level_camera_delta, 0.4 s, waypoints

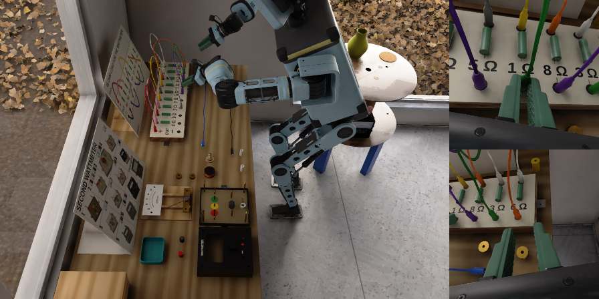R -60 1290 1864, -77 61 -16, -20 0 98, 24. L -132 1367 1671, -77 63 13, 16 -1 99, 10. Base. Camera 1420, 3 74 67, 100 -4 0

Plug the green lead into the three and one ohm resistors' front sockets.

R500500500 L500500500500500500514
